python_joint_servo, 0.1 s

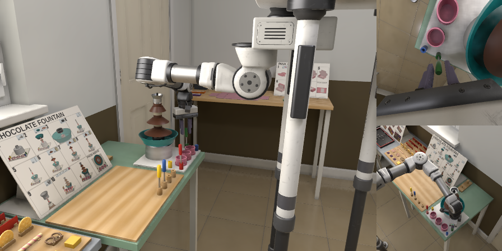R joints 4 93 107 97 88 72 133, 566 -405 105, -2 -2 -100, 79 61 -3, 27. Torso joints 674. Base. Camera 176 947 562, 26 -92 -29, -96 -27 0
arm.servo_j([0.062, 1.621, 1.863, 1.696, 1.538, 1.254, 2.316])
arm.gripper.move(0.027)
torso.move(0.674)
base.move(0.000, 0.000, 0.000)

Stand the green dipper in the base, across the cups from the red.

arm.servo_j([0.063, 1.625, 1.861, 1.697, 1.536, 1.257, 2.315])
